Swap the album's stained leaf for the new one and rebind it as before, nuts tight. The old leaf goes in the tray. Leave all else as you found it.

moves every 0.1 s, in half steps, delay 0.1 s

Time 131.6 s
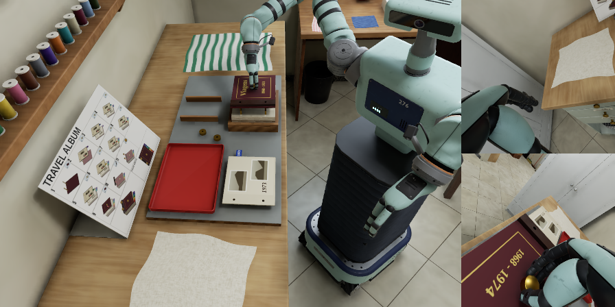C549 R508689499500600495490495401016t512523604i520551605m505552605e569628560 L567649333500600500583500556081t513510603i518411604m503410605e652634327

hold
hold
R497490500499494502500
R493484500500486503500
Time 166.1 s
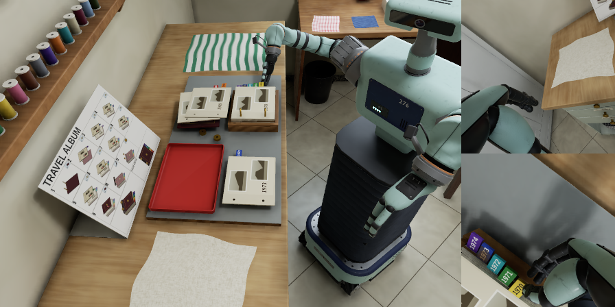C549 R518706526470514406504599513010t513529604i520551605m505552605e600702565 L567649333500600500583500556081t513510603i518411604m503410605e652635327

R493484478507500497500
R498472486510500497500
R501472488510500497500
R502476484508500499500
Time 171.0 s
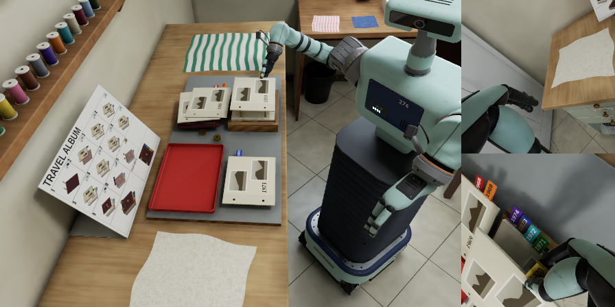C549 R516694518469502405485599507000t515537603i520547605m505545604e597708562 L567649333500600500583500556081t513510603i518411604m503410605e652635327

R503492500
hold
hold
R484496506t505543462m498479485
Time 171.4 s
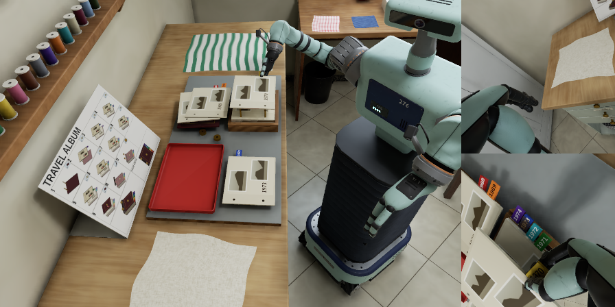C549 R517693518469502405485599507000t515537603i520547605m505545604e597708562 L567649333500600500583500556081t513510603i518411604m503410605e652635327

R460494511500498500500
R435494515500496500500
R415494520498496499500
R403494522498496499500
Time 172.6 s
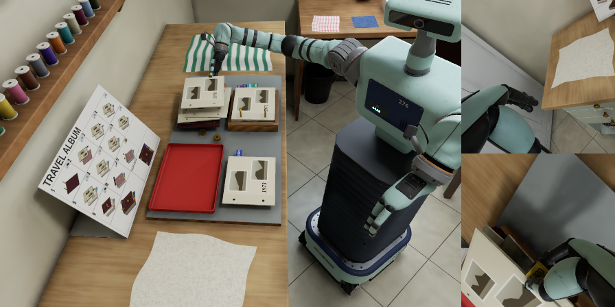C549 R464700530480501402487599503000t514537603i520546605m505545604e550689560 L567649333500600500583500556081t513510603i518411604m503410605e652635327

R492532501
R503516500
R503502500500500500500
R503496500
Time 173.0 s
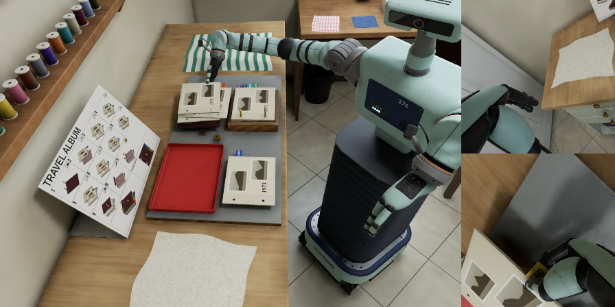C549 R461706531480501402486599504000t514537603i520546605m505545604e546690557 L567649333500600500583500556081t513510603i518411604m503410605e652635327

hold
hold
R503496500t503538471i495478487m498482489
R503496500502500501500t499517492i498491496m499493496
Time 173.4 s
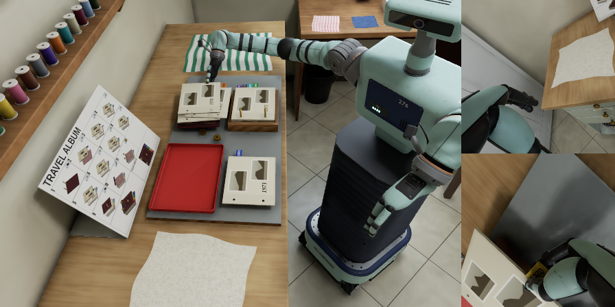C549 R461706531480501402487599504000t514536603i520546605m505545604e546689557 L567649333500600500583500556081t513510603i518411604m503410605e652635327

Rt500499500i500501500m500501500
R503496500503500500500t500499500i500501500
R503496500502500497500t500499500i500502500m500502500
R503496500503502495500t500499500i500502500m500502500
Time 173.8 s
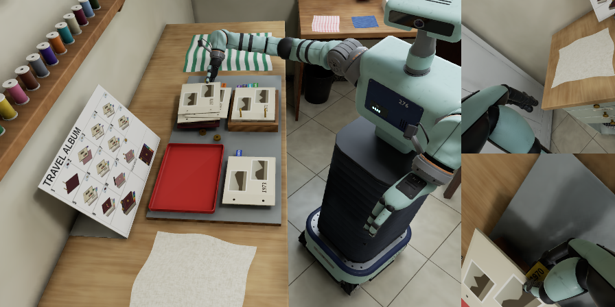C549 R461706531480503402487599505001t514534604i520549605m505547605e546689557 L567649333500600500583500556081t513510603i518411604m503410605e652635327

R504498498503502495500t499495500i500505500m500505500
R504498498505500493500t499491500i500507500m500508500
R503496500505500493500i500505500
R503496500505500493500m500503501
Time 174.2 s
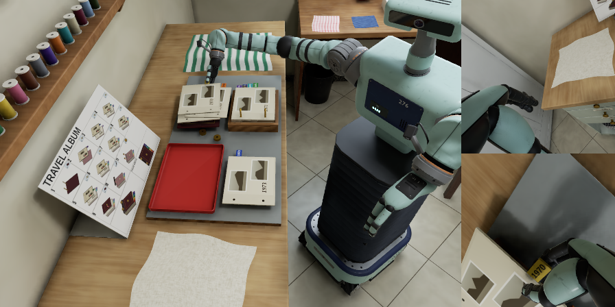C549 R461707530479507402492599509016t513527604i520555605m505555605e546687557 L567649333500600500583500556081t513510603i518411604m503410605e652635327

R503496500506500495500i500499500m500500501
R503498500506500495500i500498500
R503498500503500495500m500499500
R503496500503500495500e492500494
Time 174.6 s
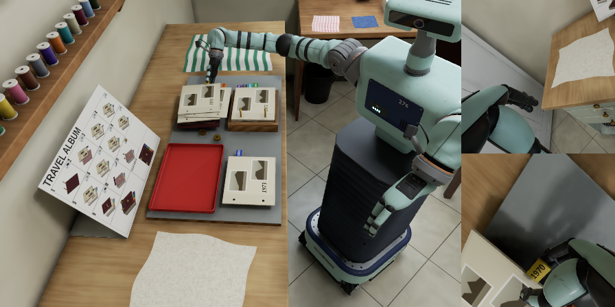C549 R461707530480511403497599512017t513525604i520554605m505555605e544685557 L567649333500600500583500556081t513510603i518411604m503410605e652635327

R503496500505500493500t499500501
R503496500505502493500
R505496503505502493500
R506498509503500495500
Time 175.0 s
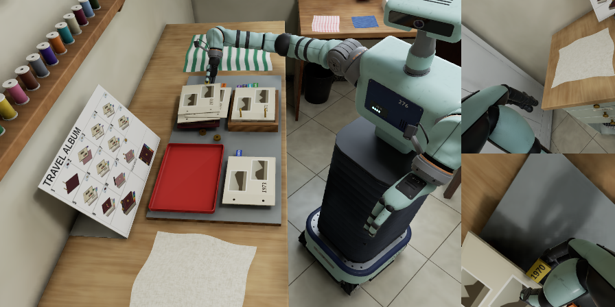C549 R461707531480515403501599515017t513524605i520554605m505555605e544684557 L567649333500600500583500556081t513510603i518411604m503410605e652635327

R509498529
R514498549
R522498559
R535496554500498500500
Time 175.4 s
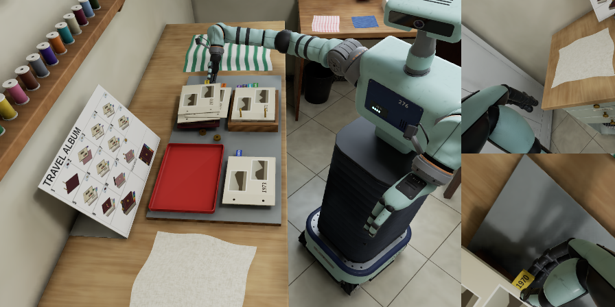C549 R463708539480516403503599516017t512525605i520554605m505554605e544681558 L567649333500600500583500556081t513510603i518411604m503410605e652635327

R562498527500496500500
R589496499500494500500
R603494490497492500500e596530541
R606492485497492500500e593530531
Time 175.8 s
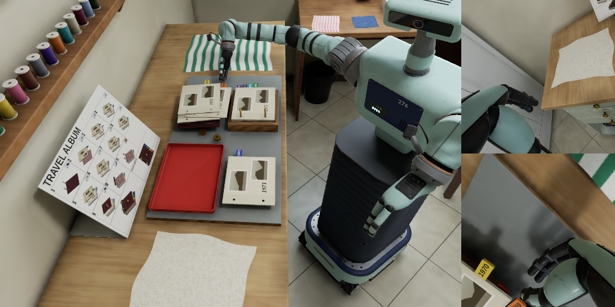C549 R478708543483517403503599517017t512525605i520554605m505554605e556681565 L567649333500600500583500556081t513510603i518411604m503410605e652635327

R605494484497492500500e591526523
R602496481496490499500e587522515
R595496474496490499500
R584496469
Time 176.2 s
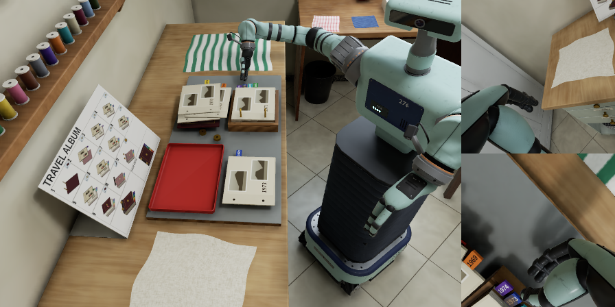C549 R502707539488515402501599515017t512525605i520554605m505554605e581689571 L567649333500600500583500556081t513510603i518411604m503410605e652635327

R562498468
R538498471
R518498481
hold
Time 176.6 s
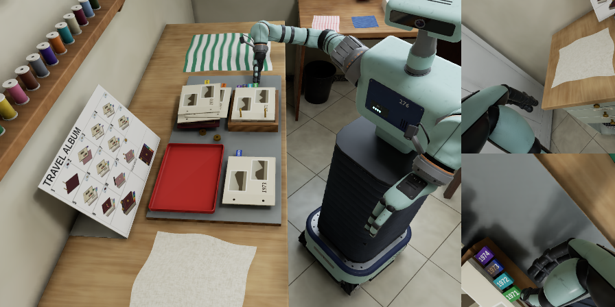C549 R512707533489515402501599515017t512525605i520554605m505554605e589691571 L567649333500600500583500556081t513510603i518411604m503410605e652635327

R503498500498498499500
R502496501
hold
R504496498t500502500
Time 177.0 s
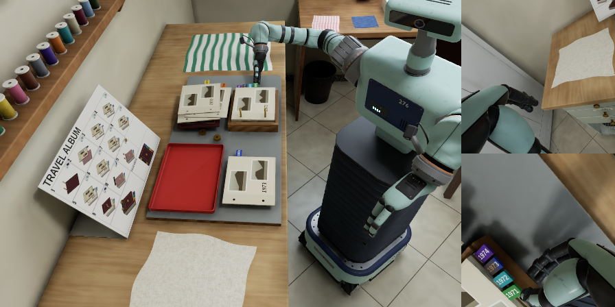C549 R512707533490514401502599514017t512525605i520554605m505554605e589691571 L567649333500600500583500556081t513510603i518411604m503410605e652635327

R503498490i500499500m500498500
R502498484
R501498478
R500498476
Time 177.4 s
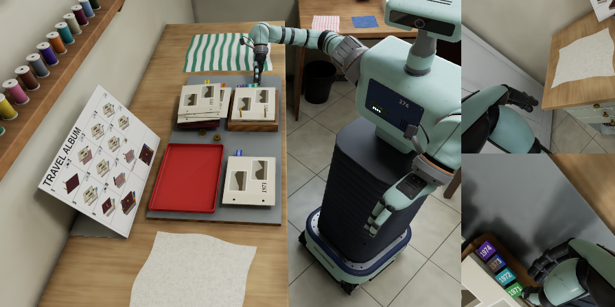C549 R512707530490514401501599514014t513526605i520553605m505553605e589692570 L567649333500600500583500556081t513510603i518411604m503410605e652635327

R501496471e491520491
R500492468502500501500e489518492
R500482476506500502500
R500472486510500500500
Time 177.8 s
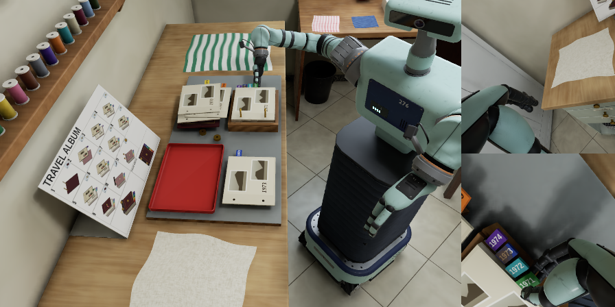C549 R511707524490515402501599515013t513526605i520553605m505553605e588696569 L567649333500600500583500556081t513510603i518411604m503410605e652635327

R502472487510500500500
R502476484508500499500
R499484480506500499500
R499492480
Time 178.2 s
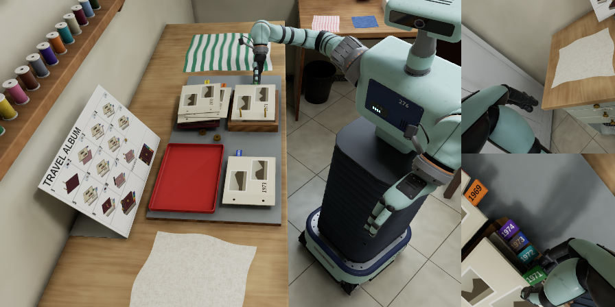C549 R511702521490522403502597522013t513526605i520553605m505553605e585692570 L567649333500600500583500556081t513510603i518411604m503410605e652635327

R502494487
hold
hold
hold
Rt500506500i500495500m500495500
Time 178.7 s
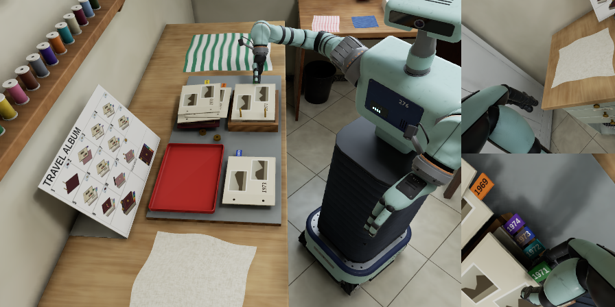C549 R511701518490523403502597523014t513526605i520553605m505553605e584692570 L567649333500600500583500556081t513510603i518411604m503410605e652635327

hold
Rt500506500i500494500m500494500
Rt500506500i500494500m500494500
Rt500505500i500494500m500494500
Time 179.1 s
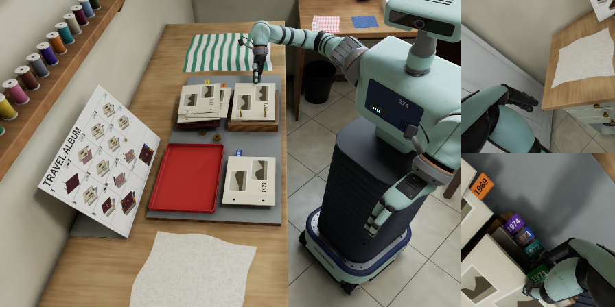C549 R511701518490523403502597523003t513532605i520548606m505548606e584692570 L567649333500600500583500556081t513510603i518411604m503410605e652635327

Rt501511496i499494498m500495497
Rt504532481i496485492m499485490
Rt509546462i494476484m498477482
R501498498497500500500t511547456i495473481m498475480
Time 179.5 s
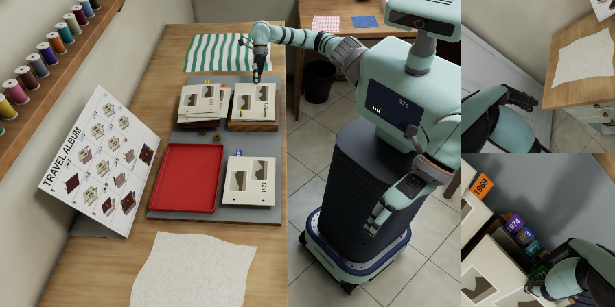C549 R511701518490523403502597523000t512536604i516546605m505546605e584692570 L567649333500600500583500556081t513510603i518411604m503410605e652635327

R502498501494500501500t511546458i497471481m498474480
R503498502492500501500t509545459
R502498501486500502500
R502498501482500502500i493472482m497475481
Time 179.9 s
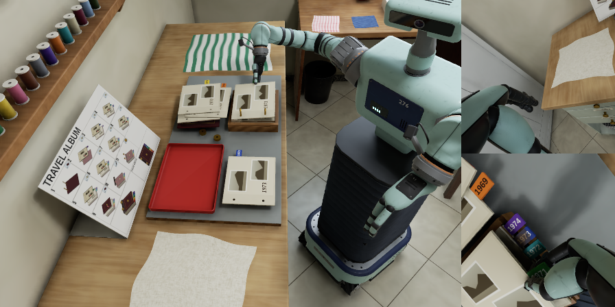C549 R511702518490518402501598518000t514536604i520546605m505545605e584694569 L567649333500600500583500556081t513510603i518411604m503410605e652635327

R503498502480500501500
R503498502480500501500
R502498501482500502500
R502498501485500504500
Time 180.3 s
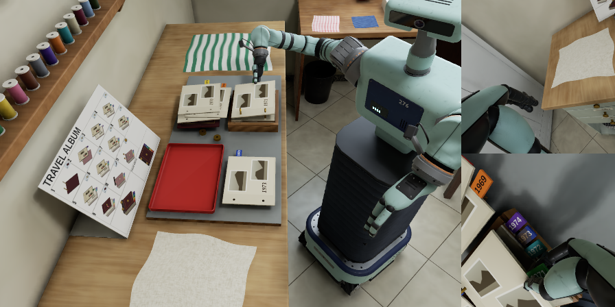C549 R510701519490501401500600501000t515536604i520546605m506545605e586700567 L567649333500600500583500556081t513510603i518411604m503410605e652635327

R503498500489500502500
R504498501493500500500
hold
hold
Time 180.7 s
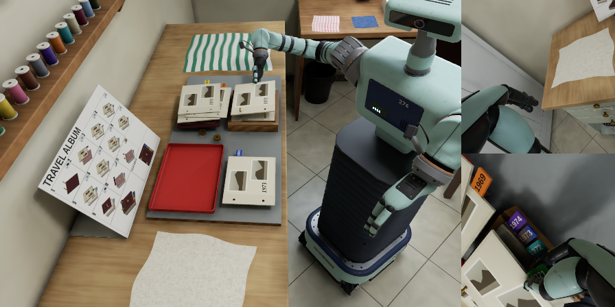C549 R511701519490496401499600496000t515536604i520546605m506545605e587702566 L567649333500600500583500556081t513510603i518411604m503410605e652635327

R502498501502500504500
R502498501501500508500
R504498501502502511500
R504500501504502515500
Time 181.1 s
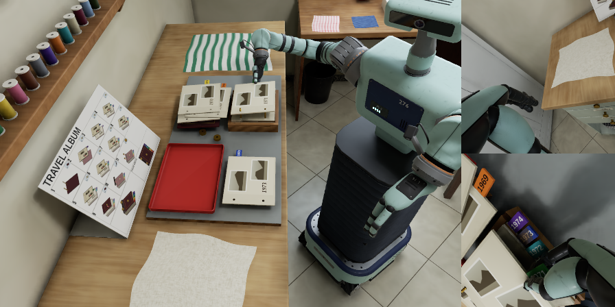C549 R511702519490497401494600497000t515536604i520546605m506545605e588703565 L567649333500600500583500556081t513510603i518411604m503410605e652635327

R504500501504502512500
R504498501501500508500
hold
hold
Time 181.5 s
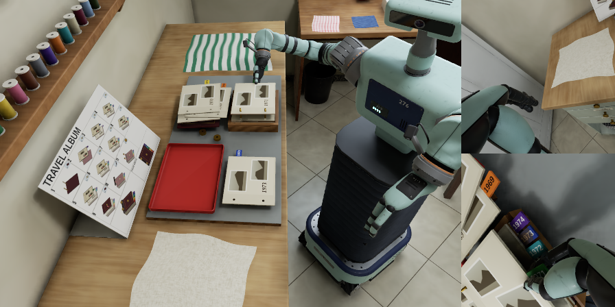C549 R511702519489498401487599499000t515536604i520546605m506545605e590704565 L567649333500600500583500556081t513510603i518411604m503410605e652635327

R502492501502500501500t506545459m497476482
R501482498504502501500
R503470500e490494503
R503462500e488492504
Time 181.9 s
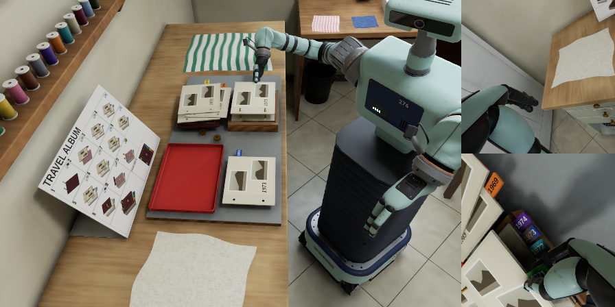C549 R511700519489500401487599502000t514536604i520546605m505545605e589703565 L567649333500600500583500556081t513510603i518411604m503410605e652635327

R503464500e487490505
R503472500e489490505
R502482501e493494503
Re496500499
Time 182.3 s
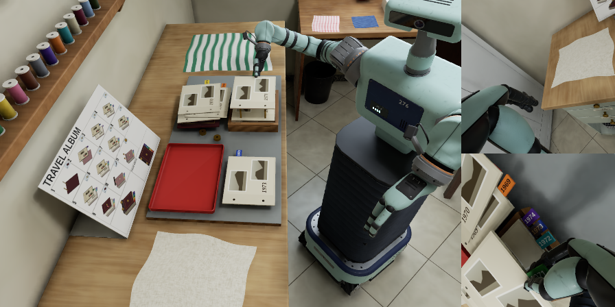C549 R511694518489500401487599502000t514536604i520546605m505545605e587701566 L567649333500600500583500556081t513510603i518411604m503410605e652635327

hold
hold
R488496504
R470496511
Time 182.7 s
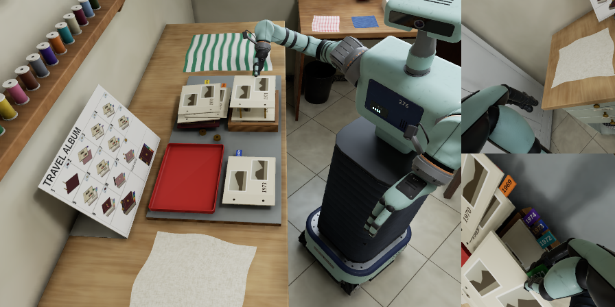C549 R510693519489500401487599502000t514536604i520546605m505545605e586700567 L567649333500600500583500556081t513510603i518411604m503410605e652635327

R450496519
R431494525500502500500
R420494527
R416492529500504500500
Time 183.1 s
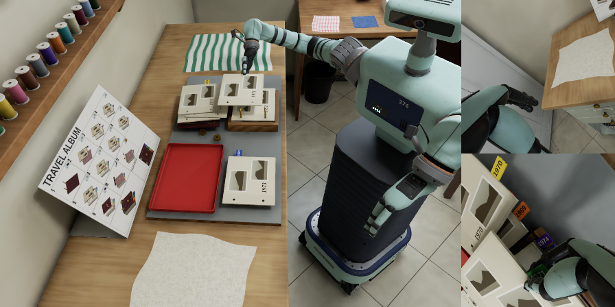C549 R497693523489500401488599501000t514536604i520546605m505545605e577697567 L567649333500600500583500556081t513510603i518411604m503410605e652635327

R415492530
R416494529502504501500e426468484
R420506529502506501500
R428520530500506500500
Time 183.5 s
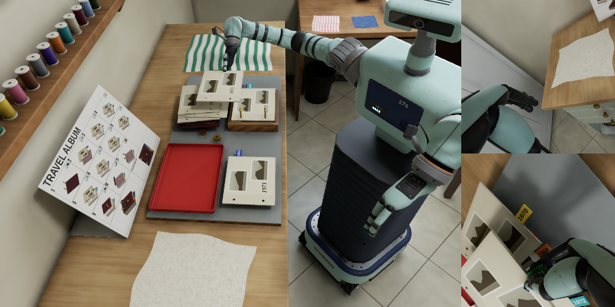C549 R478693530487500401488599502000t514536604i520546605m505545605e561688566 L567649333500600500583500556081t513510603i518411604m503410605e652635327

R448538525500506500500
R470552518
R489544509t505545460m497477483
R499528502
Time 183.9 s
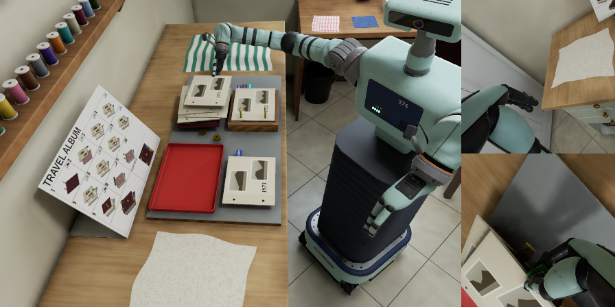C549 R467703535485500401489599501000t514536604i520546605m505545605e550686561 L567649333500600500583500556081t513510603i518411604m503410605e652635327

R503512500
hold
hold
hold
hold
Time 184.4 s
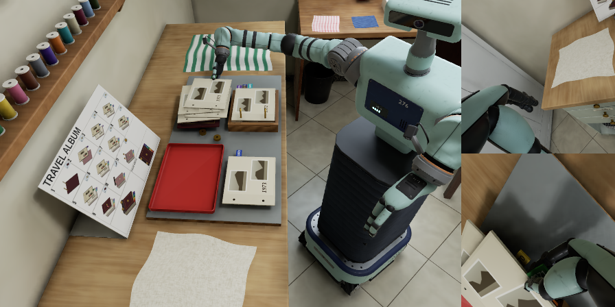C549 R467706535484500401488599502000t514536604i520546605m506545605e550687561 L567649333500600500583500556081t513510603i518411604m503410605e652635327

hold
R504496498
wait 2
Rt503538473i494478488m498482488
Rt499515494i498492497m499493497
R503496500503500500500t500499500i500501500m500501500
Rt500499500
R504496498504500498500t500499500i500502500m500502500
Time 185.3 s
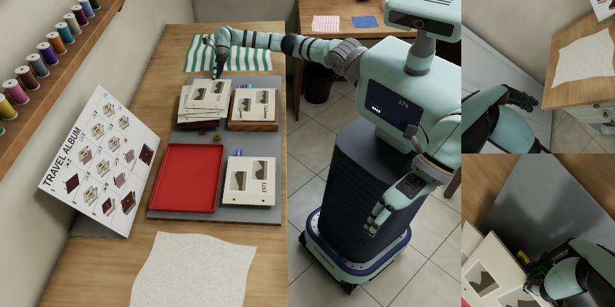C549 R467706535484501401489599503001t514534605i520547606m505546605e550687561 L567649333500600500583500556081t513510603i518411604m503410605e652635327

R503496500505500496500t500499499i500502499m500502499
R503496500505500496500t500494500i500505500m500506500
R503496500503500495500t499491500i500508500m500508500
R503496500505500493500t499493500
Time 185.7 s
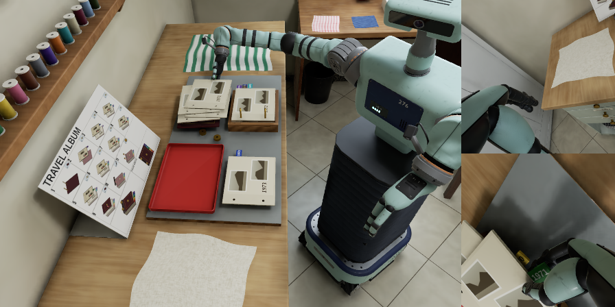C549 R467706535484505401492599507011t514528604i520553606m506552605e550685561 L567649333500600500583500556081t513510603i518411604m503410605e652635327

R503496500506500495500m500503500
R503498500505500496500i500499500m500499500
R503496500505500496500m500499500
R503496500506500495500i500498500
